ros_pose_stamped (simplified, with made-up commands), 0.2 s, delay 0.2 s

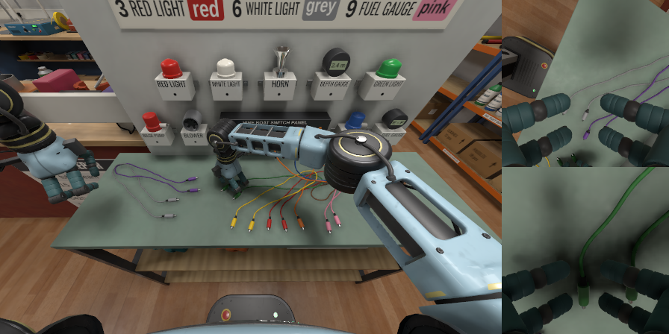R 491 73 7, -1 -1 -100, -71 -70 1, 25, tips 19 -21 109, 19 21 110, -19 20 109, -19 -20 109. L 362 383 175, -1 0 -100, 88 47 0, 25, tips 19 20 109, 19 -21 109, -19 -21 109, -19 21 109. Base. Head 0 48. Camera 132 2 503, 67 0 -75, 0 -100 0
right_pose: {position: {x: 0.4912, y: 0.0735, z: 0.0074}, orientation: {x: 0.923, y: -0.384, z: -0.003, w: 0.004}}
right_gripper: {position: 0.0252}
right_thumb: {thumb_x: 0.0186, thumb_y: -0.0208, thumb_z: 0.1090}
right_index: {index_x: 0.0186, index_y: 0.0206, index_z: 0.1095}
right_middle: {middle_x: -0.0186, middle_y: 0.0203, middle_z: 0.1092}
right_ring: {ring_x: -0.0186, ring_y: -0.0203, ring_z: 0.1089}
left_pose: {position: {x: 0.3624, y: 0.3828, z: 0.1753}, orientation: {x: -0.513, y: -0.859, z: 0.001, w: 0.002}}
left_gripper: {position: 0.0247}
left_thumb: {thumb_x: 0.0186, thumb_y: 0.0203, thumb_z: 0.1092}
left_index: {index_x: 0.0186, index_y: -0.0206, index_z: 0.1088}
left_middle: {middle_x: -0.0186, middle_y: -0.0205, middle_z: 0.1088}
left_ring: {ring_x: -0.0186, ring_y: 0.0206, ring_z: 0.1088}
base: {forward: 0.0000, left: 0.0000, turn_left: 0.000}
head: {pan: -0.001, tilt: 0.838}

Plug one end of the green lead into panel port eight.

right_pose: {position: {x: 0.4939, y: 0.0742, z: -0.0114}, orientation: {x: 0.923, y: -0.384, z: -0.001, w: -0.001}}
right_gripper: {position: 0.0090}
right_thumb: {thumb_x: 0.0186, thumb_y: -0.0118, thumb_z: 0.1090}
right_index: {index_x: 0.0186, index_y: 0.0121, index_z: 0.1095}
right_middle: {middle_x: -0.0186, middle_y: 0.0118, middle_z: 0.1092}
right_ring: {ring_x: -0.0186, ring_y: -0.0117, ring_z: 0.1089}
left_pose: {position: {x: 0.3624, y: 0.3829, z: 0.1753}, orientation: {x: -0.513, y: -0.859, z: 0.001, w: 0.002}}
left_gripper: {position: 0.0245}
left_thumb: {thumb_x: 0.0186, thumb_y: 0.0203, thumb_z: 0.1093}
left_index: {index_x: 0.0186, index_y: -0.0201, index_z: 0.1094}
left_middle: {middle_x: -0.0186, middle_y: -0.0201, middle_z: 0.1094}
left_ring: {ring_x: -0.0186, ring_y: 0.0201, ring_z: 0.1094}
base: {forward: 0.0001, left: 0.0000, turn_left: 0.000}
head: {pan: -0.003, tilt: 0.837}
